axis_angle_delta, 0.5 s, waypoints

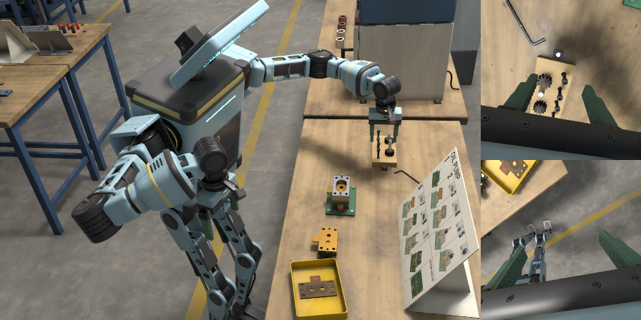R 340 -360 320, -1 0 -100, 0 -100 0, 110. L 515 415 127, 0 -1 -100, -94 -33 1, 69. Base. Camera 956 -1090 1196, -48 65 -59, 85 52 -11

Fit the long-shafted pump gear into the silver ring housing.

right position: 0.0 0.0 0.0; rotation: -0.19 -0.96 -0.23 0.4
left position: 1.2 4.9 -1.6; rotation: 0.89 0.05 0.45 0.5
base: 0.0 0.0 0.0
